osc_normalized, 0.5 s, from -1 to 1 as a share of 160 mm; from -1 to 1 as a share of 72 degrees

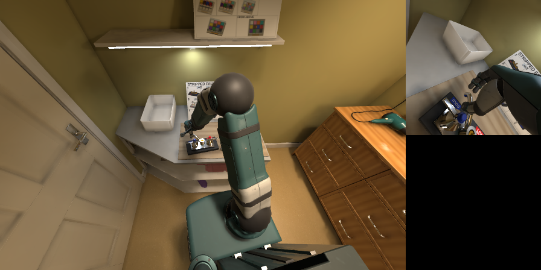R 567 125 143, 0 0 -100, 98 21 0, 34, tips 15 22 124, 24 71 125, 6 71 126. Base. Head -12 52. Camera 14 157 821, 61 -13 -78, -21 -98 0

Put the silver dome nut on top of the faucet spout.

[0.000, 0.000, 0.000, 0.000, 0.000, 0.000, 0.62, 0.001, 0.039, 0.001, 0.000, -0.055, 0.000, 0.000, -0.062, 0.000, 0.000, 0.000, 0.000, 0.000, 0.000]
